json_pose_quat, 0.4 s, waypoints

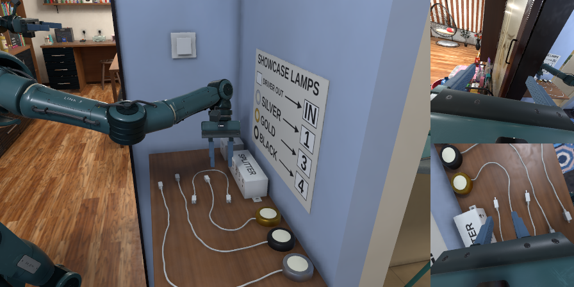R 354 -664 962, -34 -18 -92, -46 89 0, 40. L 539 145 1296, 46 -88 -7, -89 -47 1, 110. Base. Camera -399 -995 1400, 82 38 -42, 42 -91 0
{"right": {"position": [0.354, -0.664, 0.962], "rotation": [0.189, 0.234, -0.953, 0.047], "gripper": 0.040}, "left": {"position": [0.539, 0.145, 1.296], "rotation": [0.357, 0.628, -0.374, 0.581], "gripper": 0.110}, "base": [0.000, 0.000, 0.000]}

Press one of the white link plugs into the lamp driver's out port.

{"right": {"position": [0.353, -0.668, 0.952], "rotation": [0.188, 0.234, -0.953, 0.047], "gripper": 0.037}}
